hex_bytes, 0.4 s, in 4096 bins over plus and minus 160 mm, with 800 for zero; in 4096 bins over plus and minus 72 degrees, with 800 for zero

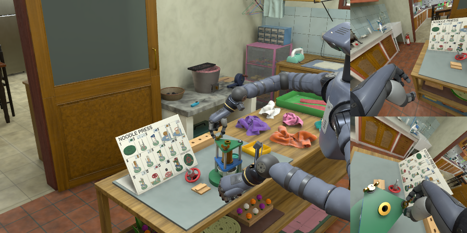R 176 751 1615, 0 100 0, -99 0 -10, 10, tips 12 29 125, 15 64 126, 7 43 74, -10 40 66, -22 39 60. L 168 743 1106, 4 91 42, 100 0 -9, 15, tips 15 -26 124, 15 -68 125, 7 -43 74, -10 -40 66, -22 -39 59. Base. Camera 978, -1 37 93, 100 3 0

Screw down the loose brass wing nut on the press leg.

8007F67F98027FF602DD08217C98037FC842804800800800800800800800800800800800800800800800D74800800800800800800800800800800800800800800800800800800
